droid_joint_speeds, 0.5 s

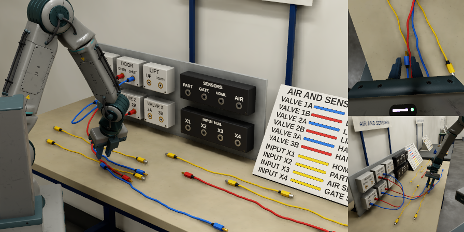R joints 61 19 -2 136 59 36 -136, 317 -270 55, 47 16 -87, 35 -94 2, 22. Torso joints 474. Base. Camera -1398 -139 847, 91 -19 -36, -21 -98 -1

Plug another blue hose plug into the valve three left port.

[0.06, 0.12, 0.06, 0.05, 0.17, -0.08, -0.24, 0.80, 0.000, 0.000, 0.000, 0.000]
